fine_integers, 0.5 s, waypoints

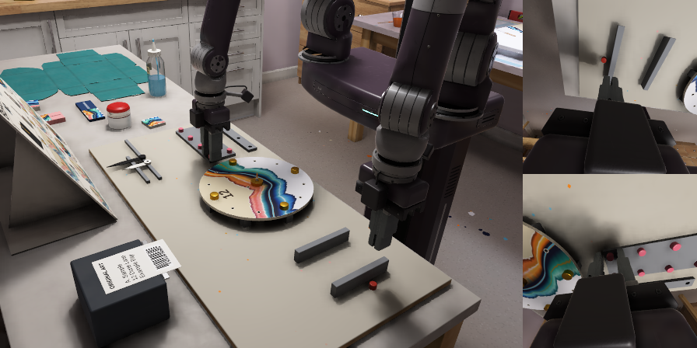R 399 -176 35, 1 0 -100, -1 -100 0, 27. L 365 317 94, 1 0 -100, 0 -100 0, 3. Base. Camera 862 685 562, -50 -70 -51, -83 56 3
39901,-17626,3464,-31400,142,-142,2714,36462,31712,9437,-31382,-19,-174,256,0,0,0

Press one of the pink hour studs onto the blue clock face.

39941,-17614,3677,-31398,136,-142,714,36492,31686,9433,-31381,-19,-167,628,-2,-7,0
